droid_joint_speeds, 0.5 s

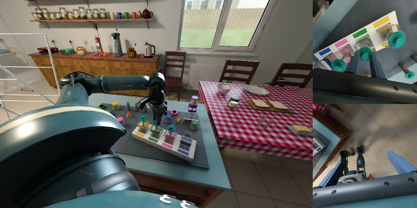R joints -17 142 43 87 -41 103 -150, 393 -276 476, 0 0 -100, 0 -100 0, 110. L joints 77 79 -76 124 -92 92 25, 354 336 152, 0 0 -100, 32 95 0, 27. Torso joints 389. Base. Head 46 36. Camera 90 63 532, 56 58 -59, 72 -69 0

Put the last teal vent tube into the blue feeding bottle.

[0.00, 0.00, 0.00, 0.00, 0.00, 0.00, 0.00, 0.00, 0.06, -0.04, 0.09, -0.42, 0.05, 0.13, -0.39, 0.76, 0.000, 0.000, 0.000, 0.000, 0.00, 0.00]
